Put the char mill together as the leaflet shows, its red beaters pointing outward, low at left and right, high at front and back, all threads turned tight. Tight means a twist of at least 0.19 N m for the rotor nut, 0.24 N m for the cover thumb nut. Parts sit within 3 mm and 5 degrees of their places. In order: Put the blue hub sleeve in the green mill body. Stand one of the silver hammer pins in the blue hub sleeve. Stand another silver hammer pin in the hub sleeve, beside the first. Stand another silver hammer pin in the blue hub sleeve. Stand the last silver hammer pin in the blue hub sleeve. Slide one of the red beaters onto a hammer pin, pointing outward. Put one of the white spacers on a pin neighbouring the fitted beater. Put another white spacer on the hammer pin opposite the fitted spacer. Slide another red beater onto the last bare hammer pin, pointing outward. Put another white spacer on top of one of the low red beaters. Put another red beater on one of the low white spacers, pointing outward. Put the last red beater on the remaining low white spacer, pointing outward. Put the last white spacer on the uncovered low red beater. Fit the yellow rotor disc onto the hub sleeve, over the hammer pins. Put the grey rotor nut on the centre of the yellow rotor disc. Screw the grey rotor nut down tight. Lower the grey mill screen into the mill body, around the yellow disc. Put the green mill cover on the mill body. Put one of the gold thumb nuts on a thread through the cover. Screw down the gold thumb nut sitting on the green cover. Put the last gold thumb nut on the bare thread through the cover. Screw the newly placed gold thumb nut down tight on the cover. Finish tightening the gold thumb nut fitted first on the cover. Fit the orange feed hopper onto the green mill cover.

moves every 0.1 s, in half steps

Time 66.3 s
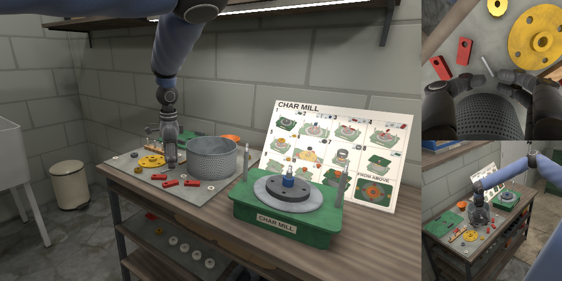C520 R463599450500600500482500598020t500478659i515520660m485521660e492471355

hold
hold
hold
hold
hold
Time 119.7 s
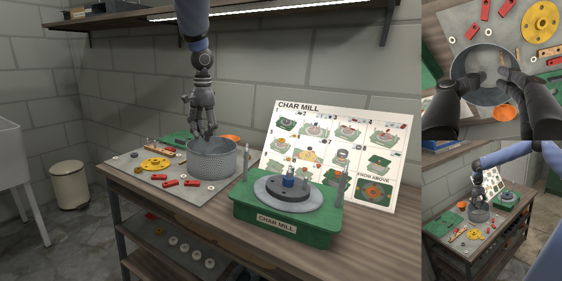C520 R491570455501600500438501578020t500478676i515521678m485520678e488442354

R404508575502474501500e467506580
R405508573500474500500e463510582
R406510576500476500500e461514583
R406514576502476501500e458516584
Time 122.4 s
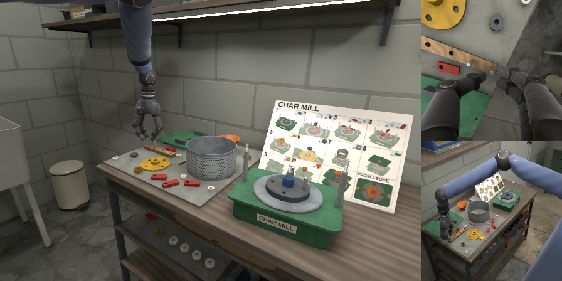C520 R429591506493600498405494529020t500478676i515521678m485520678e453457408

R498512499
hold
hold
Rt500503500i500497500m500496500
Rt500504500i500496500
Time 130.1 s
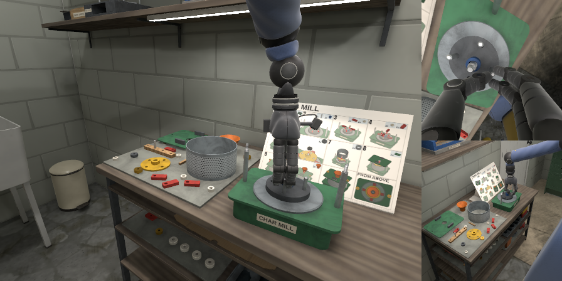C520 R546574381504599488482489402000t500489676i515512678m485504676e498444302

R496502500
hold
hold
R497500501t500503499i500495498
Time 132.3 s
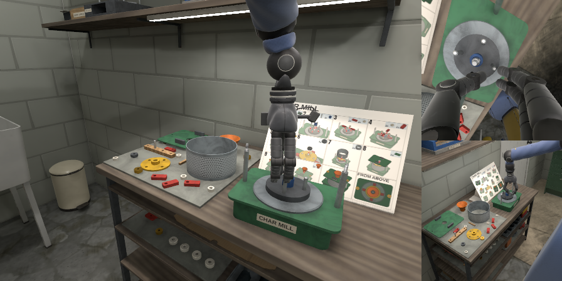C520 R544569383504599489482490402020t500478676i515521678m485520678e497441301

R464440536
R455440545e491468531
R449444553
R440452562
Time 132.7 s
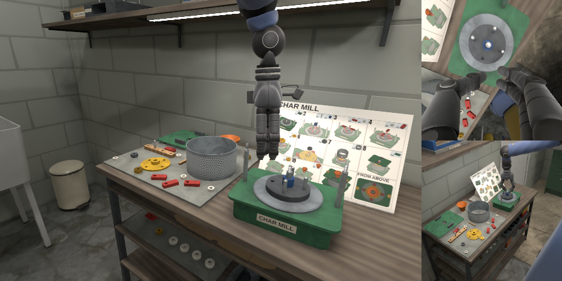C520 R535557392504599489482490402020t500478676i515521678m485520678e495434306

R433464567
R428478573502502501500
R426492577504502502500e497500552
R424504581505500503500e497506555
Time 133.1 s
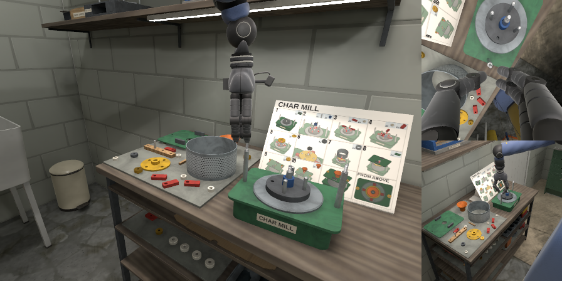C520 R520552408504599490481491402020t500478676i515521678m485520678e493431316

R421516583507500504500e500518554
R419526582507500504500e502528555
R415530585507500504500e500530558
R414530587509502504500e498530562
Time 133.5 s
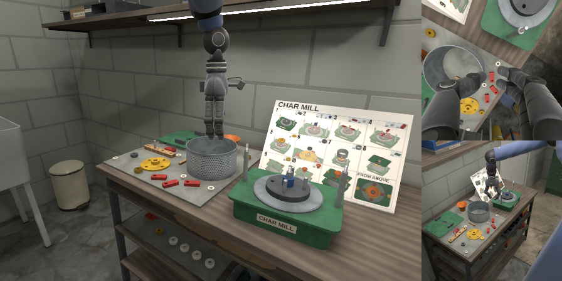C520 R503558426502600494481494402020t500478676i515521678m485520678e493434329

R414530587510502503500e496530563
R413530589508500502500
R412530590506500501500
R413530589504500502500
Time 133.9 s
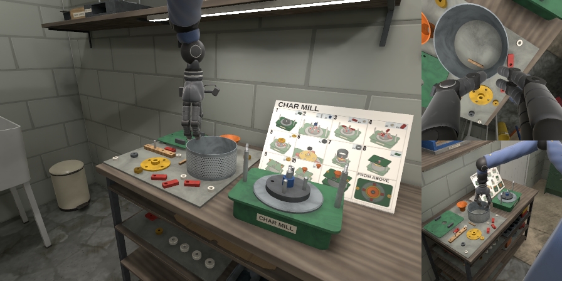C520 R484565446501600499481499402020t500478676i515521678m485520678e490440345

R413530589504500502500e476528589
R413530589
R411528590
R413530589500502500500
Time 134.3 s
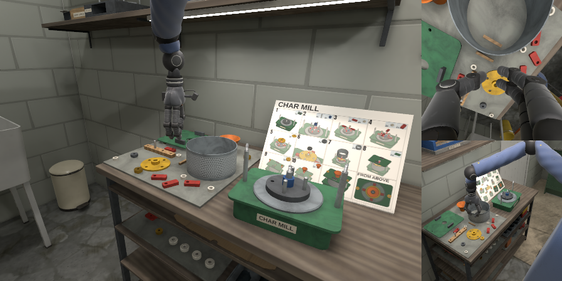C520 R466572465500600499481499402020t500478676i515521678m485520678e483446366

R415530590498502499500
R417530586496500498500
R421528579495500497500e434524601
R430526568
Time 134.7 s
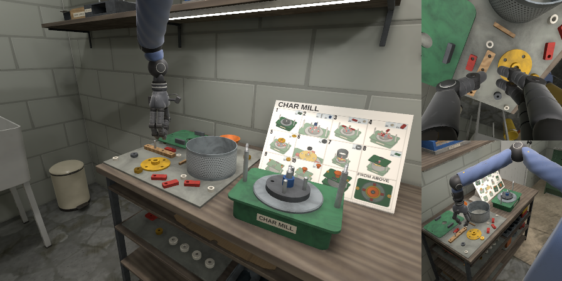C520 R448579484501600496480496402020t500478676i515521678m485520678e470452389

R441522560497500496500
R454518547497500496500
R462514537
R471510526500500500500
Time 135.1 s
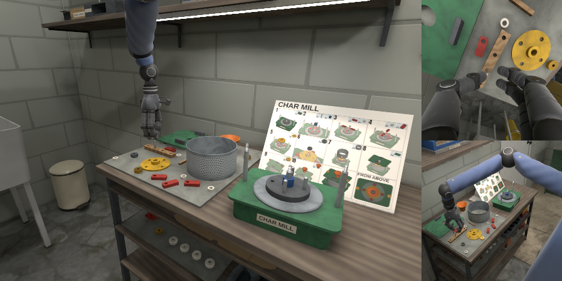C520 R438584495502600493479494402020t500478676i515521678m485520678e460456402

R483506516
R492502507
R495500502
hold
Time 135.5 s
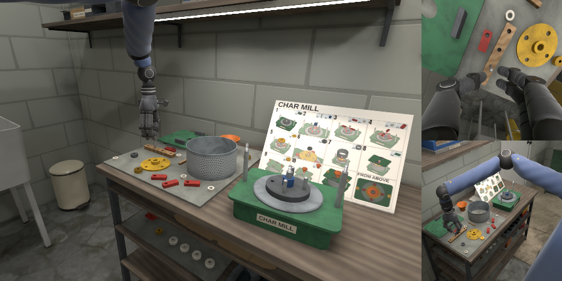C520 R436585497502600493480494402020t500478676i515521678m485520678e458458404

hold
hold
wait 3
R498514499
R499528502
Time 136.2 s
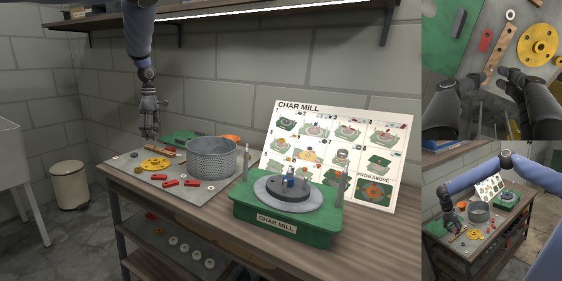C520 R436586497502600494480494402020t500478676i515521678m485520678e458458404

R497532501
R497524501
R498512499
hold
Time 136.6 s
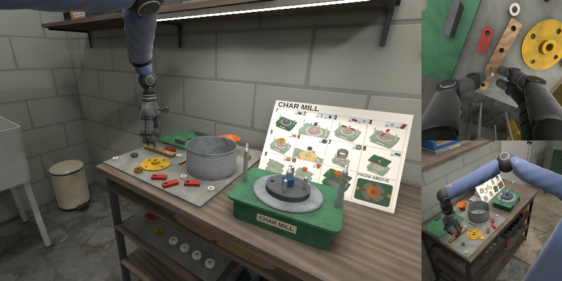C520 R436592497502600493480494402020t500478676i515521678m485520678e458462405

hold
hold
Rt500504500i500496500m500496500
Ri500495500m500495500
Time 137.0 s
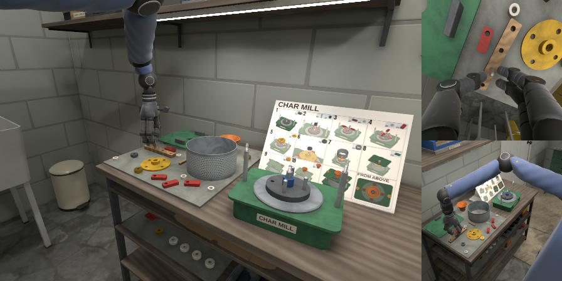C520 R436592497502600494480494402016t500480676i515519678m485519678e458462405

Rt500504500m500495500
Rt500504500i500495500m500495500
Rt500504500i500495500m500495500
Rt500504500i500495500m500495500
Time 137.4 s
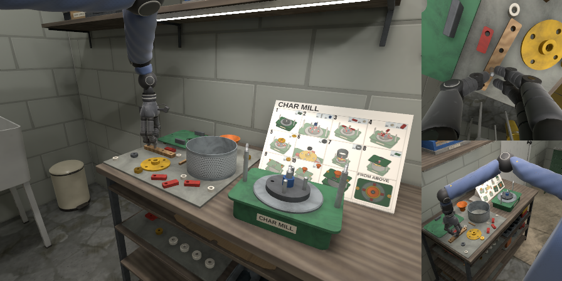C520 R436592497502600493480494402006t500485676i515513678m485513678e458462405

Rt500504500i500495500m500494500
Rt500504500i500498500m500495500
Rt500502499i500497499m500498499
Rt500505497i500494497m500497497
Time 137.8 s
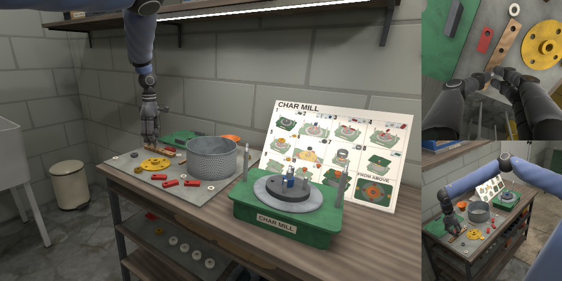C520 R436592497502600493480494402001t500487677i515512679m485508678e458462405

Rt500508496i500492496m500496497
R497494501
R497488501i500492497m500497499
R497480501i500491497
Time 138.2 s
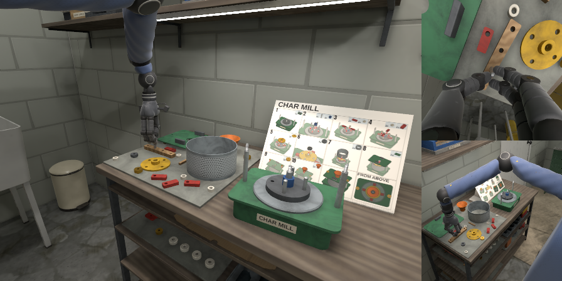C520 R436591497502600493480494402000t500489675i515512678m485504675e458462405

R498474499
R504468493
R510462485502500501500
R521456477504500502500
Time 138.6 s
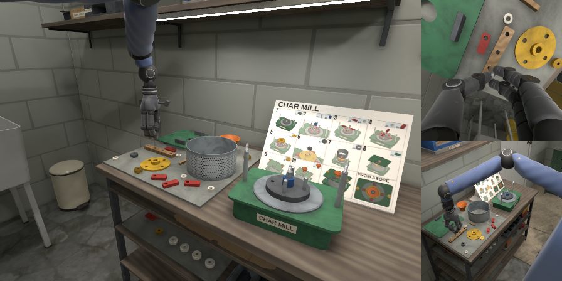C520 R438584495502600495480495402000t500489675i515512678m485504675e460458402

R532452467505500503500
R545450455506500501500
R554450446506500501500e553466426
R563452436504500502500e551464420
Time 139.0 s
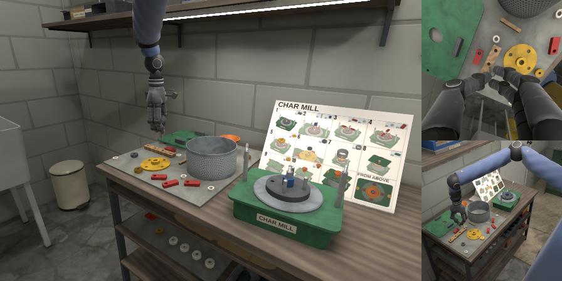C520 R449573485501600500480500402000t500489675i515512678m485504675e471450388

R572456427501500503500
R579458421
R584458417
R585460415498498499500
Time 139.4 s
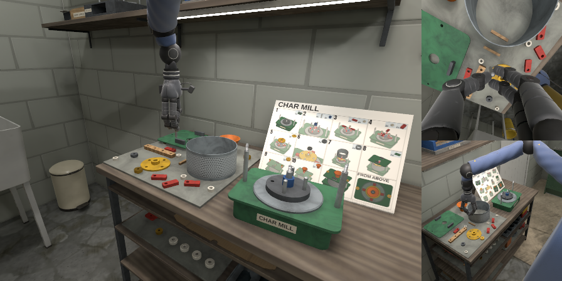C520 R467565467500600500480500402000t500489675i515512678m485504675e482443368

R584460417e532472413
R584460417e528472411
R585462415e526478412
R585464415e522482415
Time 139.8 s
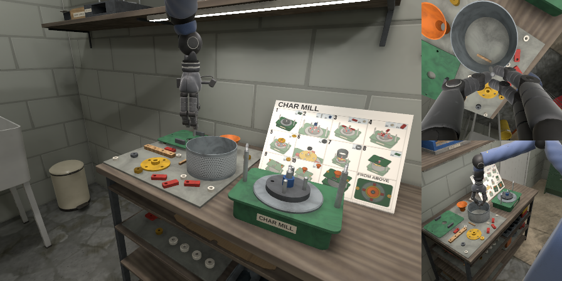C520 R486557449500600501481501402000t500489675i515512678m485504675e489437347

R585464415e519484418
R585462415498498499500e516486419
R585462415i500490496e512486421
R585464415e509488424
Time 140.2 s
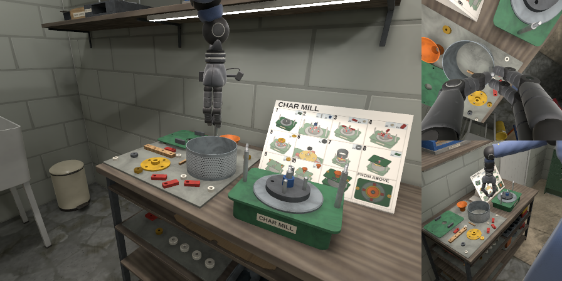C520 R506549430500600500481500402000t500489675i515512678m485504675e492432328

R584468417e507492432
R580480419e507500441
R576494424e506506452
R571514430496500498500e506514465
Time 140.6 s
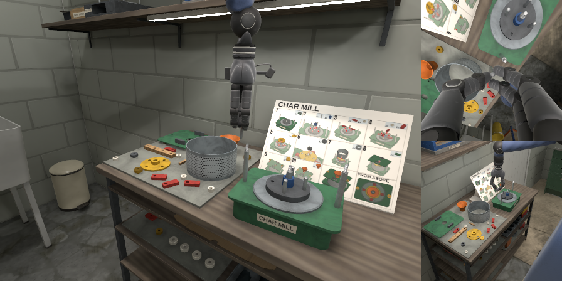C520 R524547413500600500481500402000t500489675i515512678m485504675e494431313

R566528435495500497500
R557540444493498496500
R547548450493498496500
R538554461495500497500
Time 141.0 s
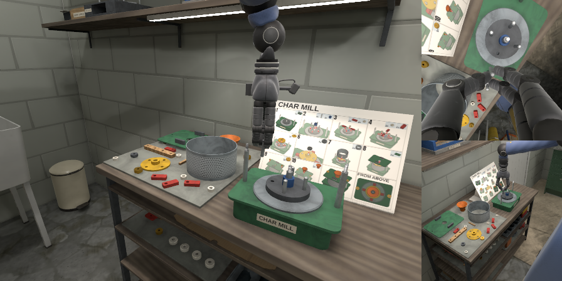C520 R537557401501600496482496402000t500489675i515512678m485504675e495436308

R529556470496500496500
R521548477
R515538483496500498500
R508524488e504514511
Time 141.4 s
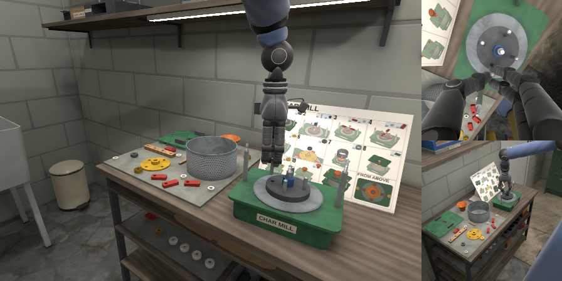C520 R542567396501600493482493402000t500489675i515512678m485504675e497442308

R503516495
R498504499501500498500
hold
hold
